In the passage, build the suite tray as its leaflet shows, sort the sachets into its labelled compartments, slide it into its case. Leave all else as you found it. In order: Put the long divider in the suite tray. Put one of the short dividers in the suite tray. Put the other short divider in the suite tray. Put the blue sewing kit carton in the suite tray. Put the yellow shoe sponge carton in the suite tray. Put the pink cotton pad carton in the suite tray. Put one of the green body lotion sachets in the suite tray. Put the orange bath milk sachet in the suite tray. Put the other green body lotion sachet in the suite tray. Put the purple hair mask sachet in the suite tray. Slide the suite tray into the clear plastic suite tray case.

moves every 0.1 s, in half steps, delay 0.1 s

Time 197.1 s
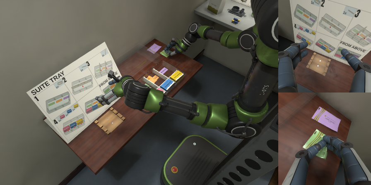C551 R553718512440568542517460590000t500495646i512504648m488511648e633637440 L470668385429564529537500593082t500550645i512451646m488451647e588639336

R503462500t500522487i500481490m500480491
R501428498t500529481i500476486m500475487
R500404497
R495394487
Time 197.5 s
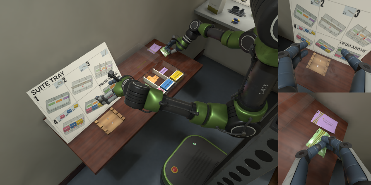C551 R553710512440568542517460590000t500497645i512500646m488511648e635638436 L470668386429564529537500593082t500550645i512451646m488451647e588639336

R486396471499502502500
R473406444499504502500
R460416421498506503500t500525483
R455432410498508503500
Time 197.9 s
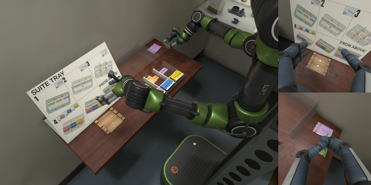C551 R549695506441568543519461590000t500501643i512498645m488513649e639639430 L471668385429564529537500593082t500550645i512451646m488451647e588639336

R459448412t500523484i500482489m500472485
R468466431498506503500t500521486
R477478452
R488488472
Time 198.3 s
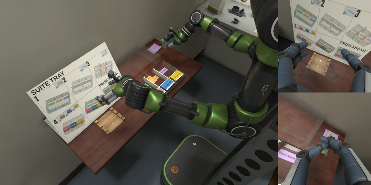C551 R543688494442568544523462590000t500502642i512497644m488514649e642640425 L470668385429564529537500593082t500550645i512451646m488451647e588639336

R495494487
hold
hold
hold
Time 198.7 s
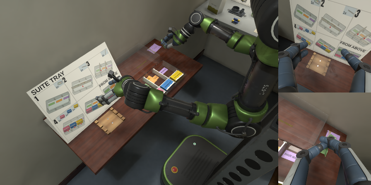C551 R543688492441568544523462590000t500502642i512496644m488514649e642640424 L470668386429564529537500593082t500550645i512451646m488451647e588639336

hold
hold
R501498496
R494494484
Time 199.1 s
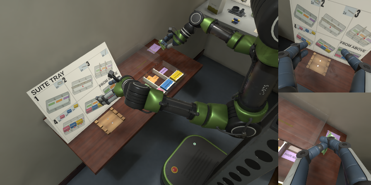C551 R543688492441568544523462590000t500503641i512497644m488514649e642640424 L470668385429564529537500593082t500550645i512451646m488451647e588639336

R485490465500502500500
R470482438499504502500
R455476410499506502500
R442474381496508502500
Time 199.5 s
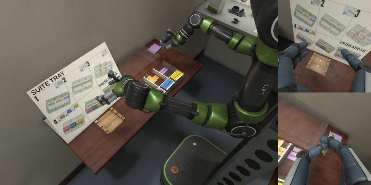C551 R539686485442568545525463589000t500503642i512496644m488514649e644640423 L470668386429564529537500593082t500550645i512451646m488451647e588639336

R433474363496508502500
R426480351495510504500
R424486347495510504500
R424494344495510507500
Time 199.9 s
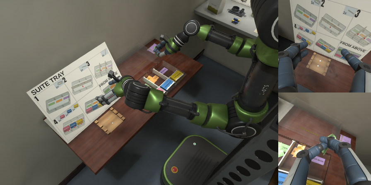C551 R527683463444569547530464588000t500503641i512496644m488514649e644640422 L470668385429564529537500593082t500550645i512451646m488451647e588639336

R425502345495508507500
R427516349495508507500
R434530361495508504500
R447550387495506504500
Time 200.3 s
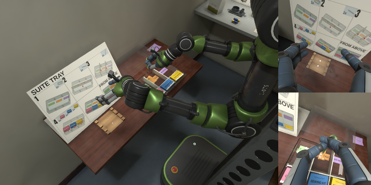C551 R515684440445568548536467587000t500503642i512496644m488514649e639640422 L470668385429564529537500593082t500550645i512451646m488451647e588639336

R462566418496506502500
R478584451
R493596475
R509592487
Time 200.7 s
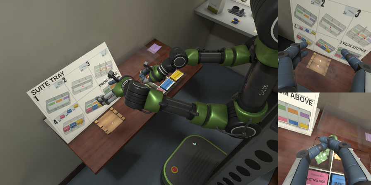C551 R510696429446568549539468587000t500503642i512496644m488514649e632639421 L470668385429564529537500593082t500550645i512451646m488451647e588639336

R524578490
R535554488
R541538487
R532520489
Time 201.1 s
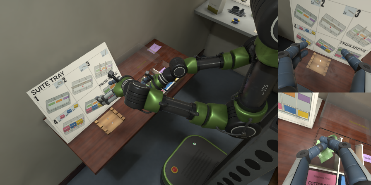C551 R514707428446568549539469587000t500502642i512496644m488514649e634639420 L470668385429564529537500593082t500550645i512451646m488451647e588639336

hold
hold
hold
hold
